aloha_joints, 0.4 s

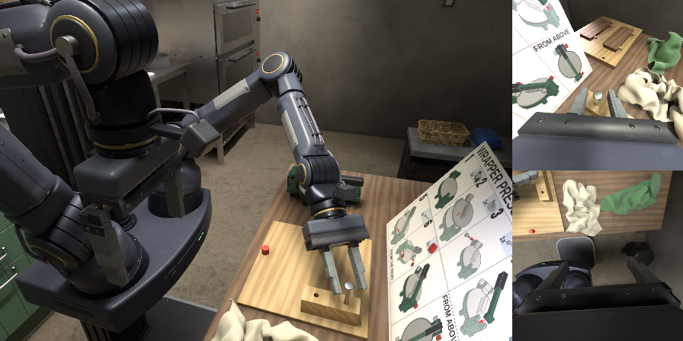R joints 2 -8 7 92 -19 97 3, 326 -301 297, 0 0 -100, 0 -100 0, 110. L joints 5 53 38 94 -48 10 -7, 568 -109 89, 41 -71 -57, -87 -50 0, 37. Torso joints 455. Base. Camera 544 -548 562, -28 82 -50, 95 31 -1
[0.082, 0.924, 0.670, 1.634, -0.845, 0.172, -0.131, 0.34, 0.041, -0.134, 0.129, 1.600, -0.334, 1.699, 0.047, 1.00, 0.455, 0.000, 0.000, 0.000]

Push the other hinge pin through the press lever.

[0.079, 0.925, 0.669, 1.632, -0.844, 0.174, -0.129, 0.00, 0.041, -0.134, 0.129, 1.600, -0.334, 1.699, 0.047, 1.00, 0.455, 0.000, 0.000, 0.000]
